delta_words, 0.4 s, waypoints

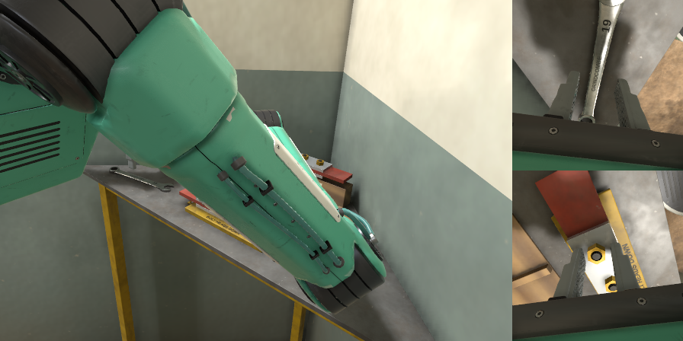R 22 491 759, 0 100 0, -80 0 -60, 29. L -310 491 1009, 0 100 0, -46 0 -89, 40. Base. Camera 1403, 2 45 89, 100 -4 0

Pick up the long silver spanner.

R right 1 ccw 53 L down 41 tipaway 0 B500500500
